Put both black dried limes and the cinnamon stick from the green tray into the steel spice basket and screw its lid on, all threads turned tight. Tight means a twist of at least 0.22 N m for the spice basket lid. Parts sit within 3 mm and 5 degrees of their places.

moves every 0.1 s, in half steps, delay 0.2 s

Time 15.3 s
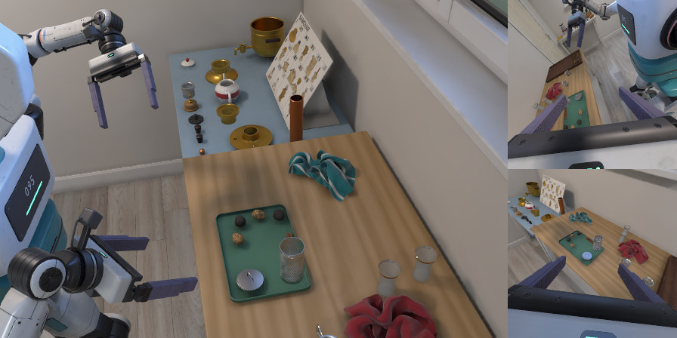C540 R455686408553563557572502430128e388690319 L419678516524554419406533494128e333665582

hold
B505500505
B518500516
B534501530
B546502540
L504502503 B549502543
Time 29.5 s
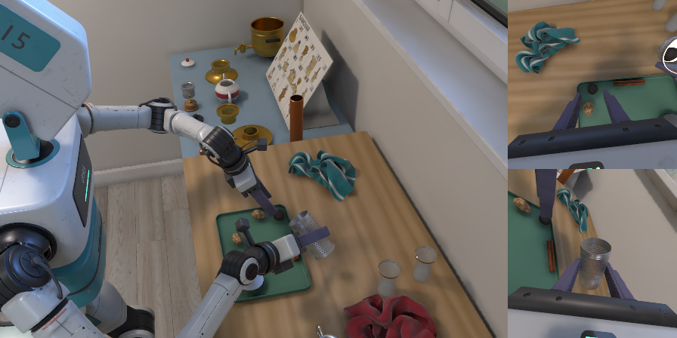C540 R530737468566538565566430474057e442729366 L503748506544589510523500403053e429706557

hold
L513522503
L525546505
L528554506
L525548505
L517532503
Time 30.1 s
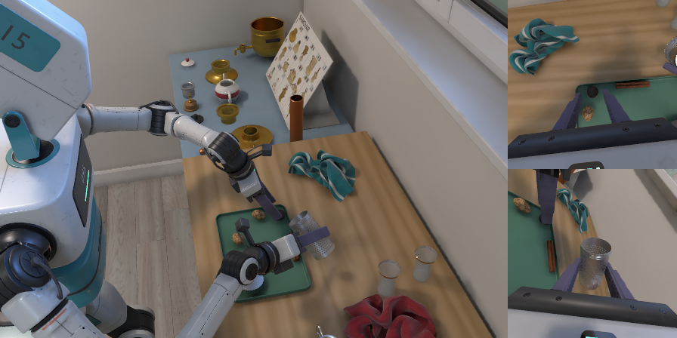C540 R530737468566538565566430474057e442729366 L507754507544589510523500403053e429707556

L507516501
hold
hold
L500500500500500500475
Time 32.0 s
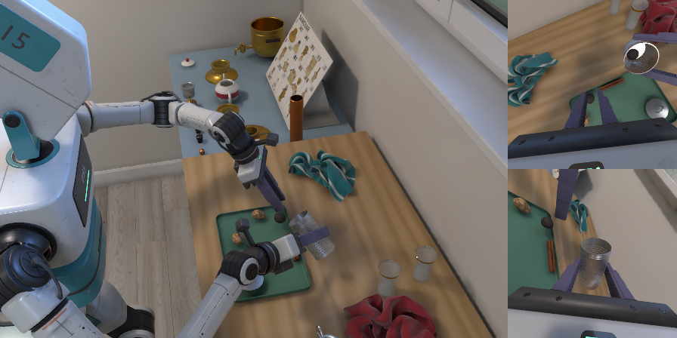C540 R530737468566538565566430474057e442729366 L510735494543590489477499403027e434698555

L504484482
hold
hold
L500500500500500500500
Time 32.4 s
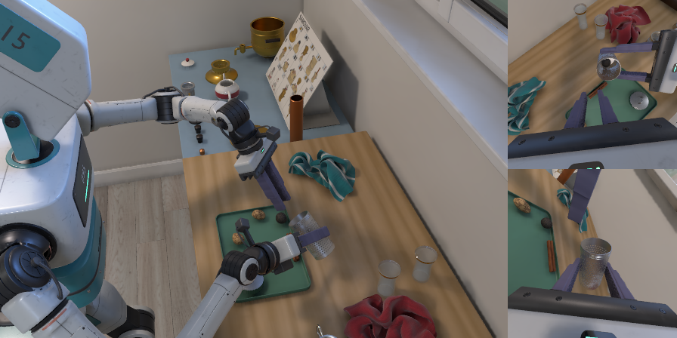C540 R530737468566538565566430474057e442729366 L511729488542589482461499408027e437695553

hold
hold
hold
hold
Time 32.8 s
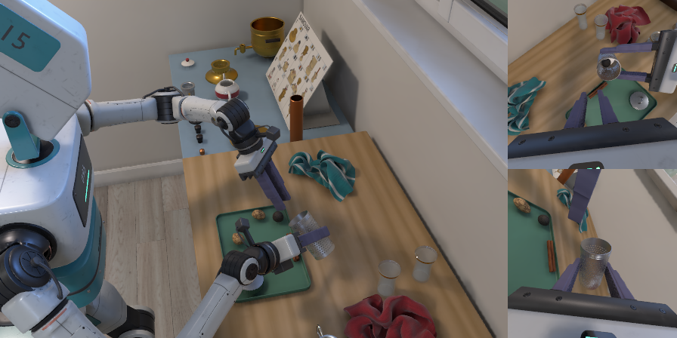C540 R530737468566538565566430474057e442729366 L511729488542589481461499408027e436695553

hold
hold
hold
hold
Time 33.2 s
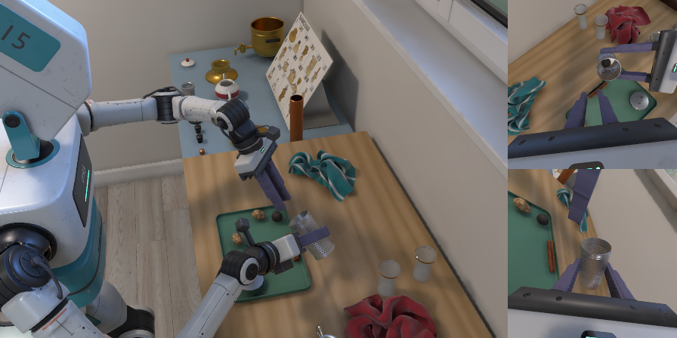C540 R530737468566538565566430474057e442729366 L511729488542589481461499408027e436695553

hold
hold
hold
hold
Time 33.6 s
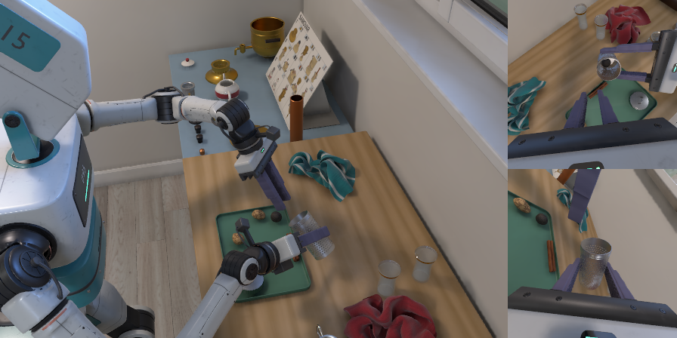C540 R530737468566538565566430474057e442729366 L511729488542589481461499408027e436695553

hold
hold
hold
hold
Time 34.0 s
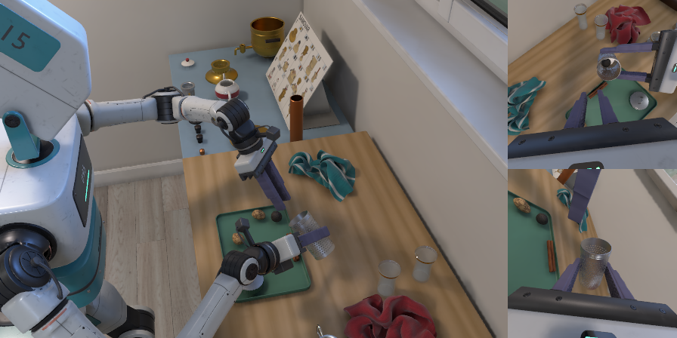C540 R530737468566538565566430474057e442729366 L511729488542589481461499408027e436695553

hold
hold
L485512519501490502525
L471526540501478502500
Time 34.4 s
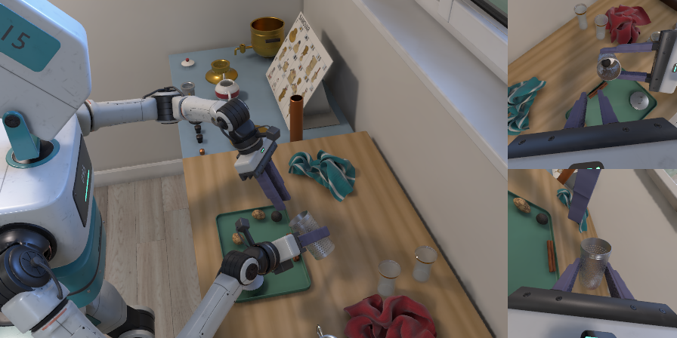C540 R530737468566538565566430474057e442729366 L511729488542589481461499408027e436695553

L460538554501464502500
L459548559501452502500
L467554558501450502500
L478556549502454499500
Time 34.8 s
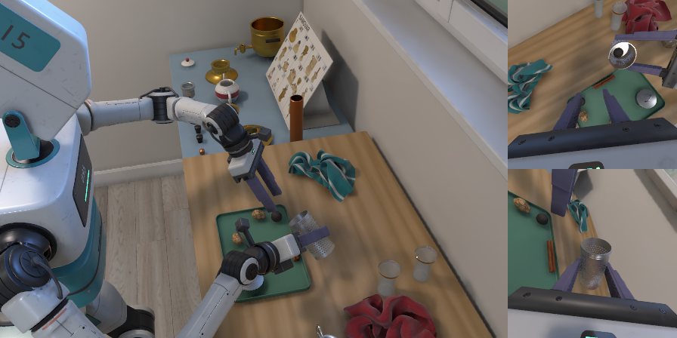C540 R530737468566538565566430474057e442729366 L504736498544590493486499401052e430700559

L491546534502468499500
L498534519500482500500
L504518507500492500500
L503508501
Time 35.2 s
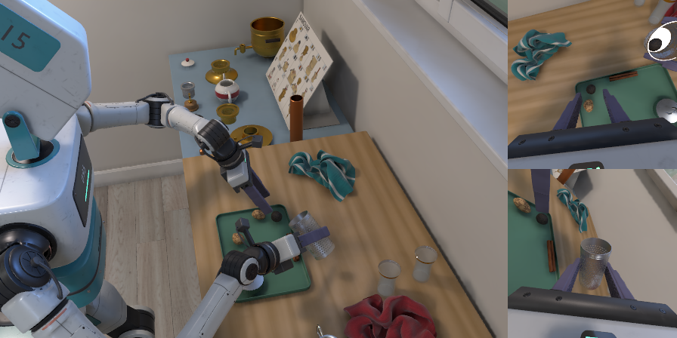C540 R530737468566538565566430474057e442729366 L501746506545589504511499401052e426704561

hold
L500500500
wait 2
L513522503500510500500
L525544505500520500500
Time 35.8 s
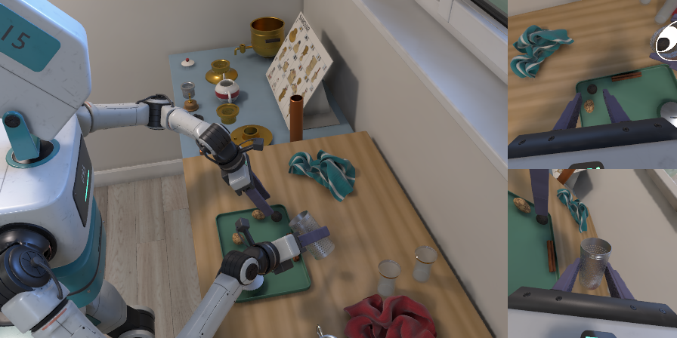C540 R530737468566538565566430474057e442729366 L502748506545589505511500401052e426705560

L527554504500516500500
L523548502
L515532499
L509518500
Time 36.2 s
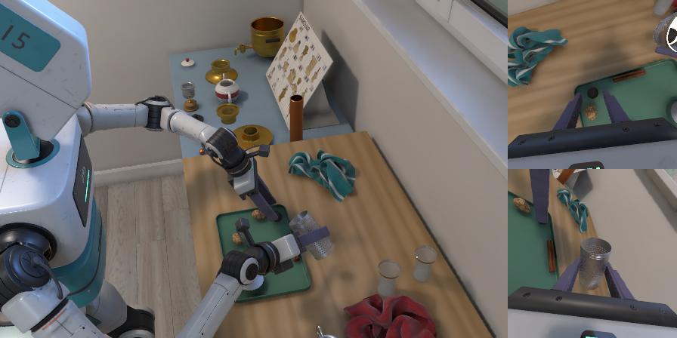C540 R530737468566538565566430474057e442729366 L506755507545589501502500400052e425707561

L503506501500500500500
hold
L500498500
L500500500500500500474
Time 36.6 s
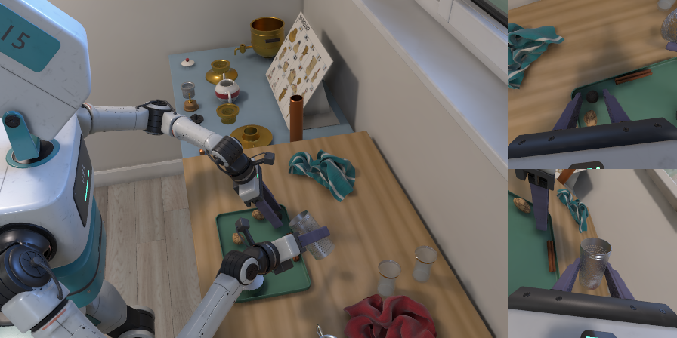C540 R530737468566538565566430474057e442729366 L508760507545589501501500400052e425708560

L500500500
hold
hold
hold
hold
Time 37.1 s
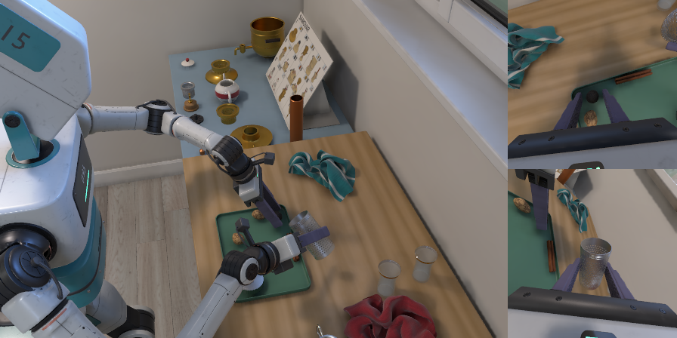C540 R530737468566538565566430474057e442729366 L508760507545589501501500400030e425708560

hold
L500500500500500500494
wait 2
L501468493
L501436484500502500500
L502418470500514500500
L504414455500526500500
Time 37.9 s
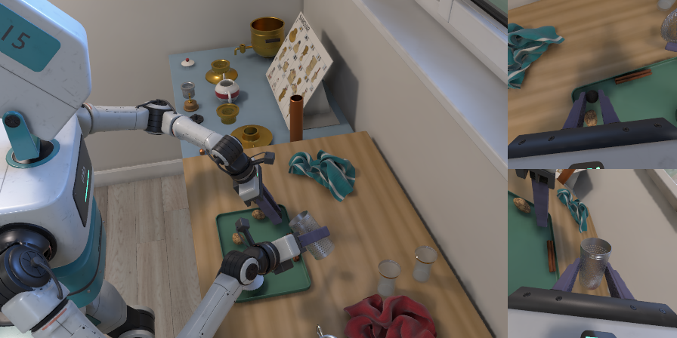C540 R530737468566538565566430474057e442729366 L508755506545589500501500400030e427706559

L507412443500536500500
L509416435498542501500
L514424427497546499500
L520432425498546496500
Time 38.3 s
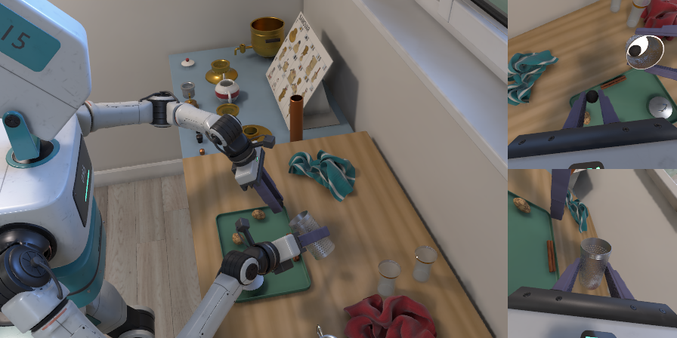C540 R530737468566538565566430473057e442729366 L509737496544589491480500402030e434698555

L527444421499542494500
L534460422497534495500
L534486440498520496500
L527506461498510496512
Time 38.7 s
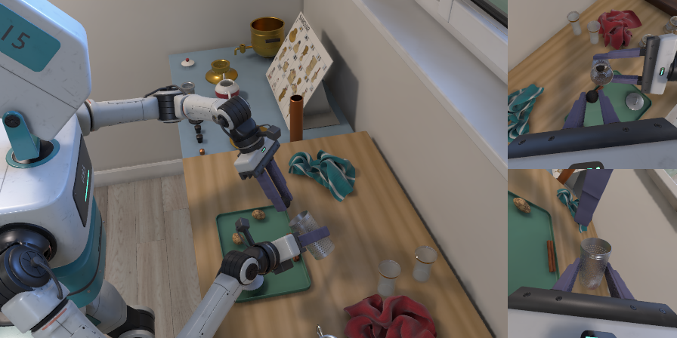C540 R530737468566538565566430473057e442729366 L513724481541589478452500412030e440692549

L516508483
hold
L500500500
L500500500500500500500
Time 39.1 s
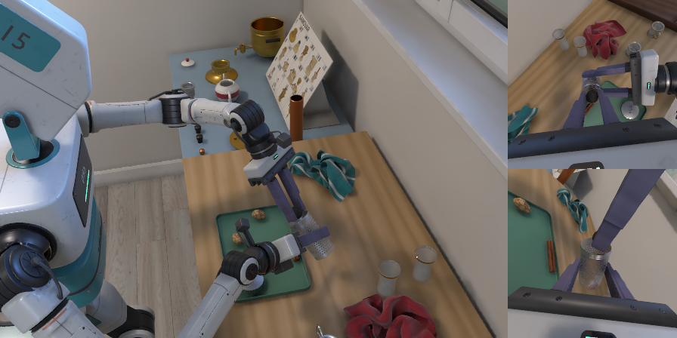C540 R530737468566538565566430473057e442729366 L519723472540588473443500417035e444691541

hold
hold
L486496525500512500500
L473498552498526501482
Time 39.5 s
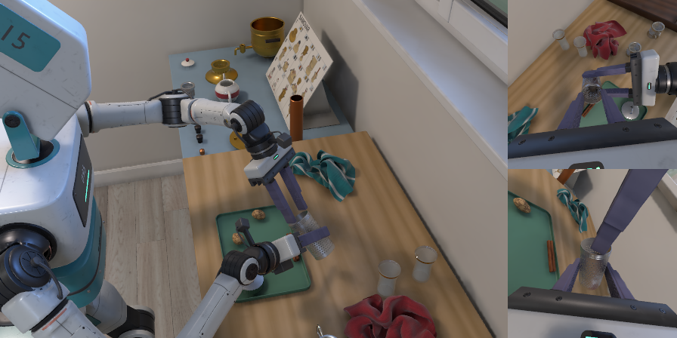C540 R530737468566538565566430474057e442729366 L519723472540588472443500418042e444691541

L474518572496542502500
L480542575496554500500
L488562569494562496500
L493572557491564496500
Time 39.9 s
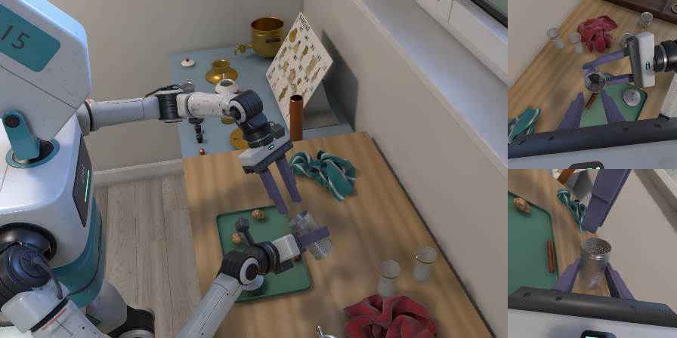C540 R530737468566538565566430474057e442729366 L515724481534587465429499429042e439692550

L501580542490558494500
L504582529490550494500
L505568513493536495500
L504546500495520496500
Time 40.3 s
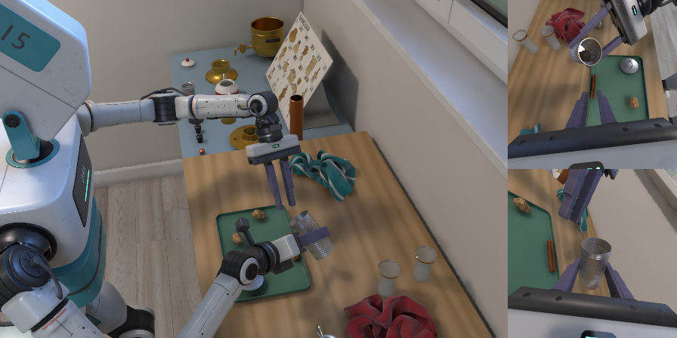C540 R530737468566538565566430474057e442729366 L513742495514583446404498471024e434700554

L503526496500508496500
L501510497
hold
L500500500500500500500
